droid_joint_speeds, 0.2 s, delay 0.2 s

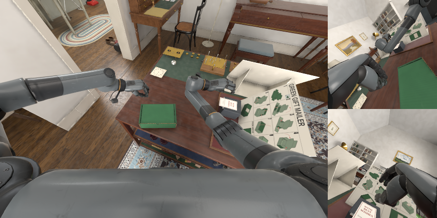R joints 34 11 -23 46 -54 -113 119, 586 -382 1008, -1 -76 -65, -22 -63 74, 33, tips 17 22 124, 26 72 124, 6 72 124, -15 72 121. L joints 58 70 -76 104 138 -23 -69, 548 109 1002, 13 -36 -93, -31 87 -38, 0, tips 16 -40 123, 24 -51 125, 6 -50 124, -13 -51 121. Torso joints 788. Base. Head 0 58. Camera 119 0 1534, 53 0 -85, 0 -100 0

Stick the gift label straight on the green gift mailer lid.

[0.01, -0.01, 0.01, -0.01, -0.01, 0.01, 0.00, 0.65, 0.000, 0.000, 0.000, 0.000, 0.000, 0.000, 0.000, 0.000, 0.000, 0.000, 0.000, 0.000, 0.01, -0.01, -0.01, -0.01, 0.03, 0.00, -0.02, 1.00, 0.000, 0.000, 0.000, 0.000, 0.000, 0.000, 0.000, 0.000, 0.000, 0.000, 0.000, 0.000, -0.088, 0.000, 0.000, 0.00, 0.00, 0.00]
